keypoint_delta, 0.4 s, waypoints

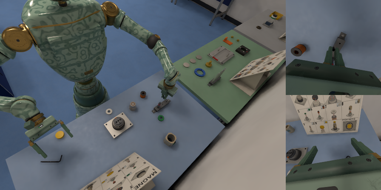R -300 686 181, 61 57 -56, -67 0 -74, 110. L 225 785 537, 2 100 0, 78 -2 -63, 9. Base. Camera 855, 9 82 56, 99 -10 0

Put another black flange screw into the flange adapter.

R500500500 L409466492495500516500500480 B500500500
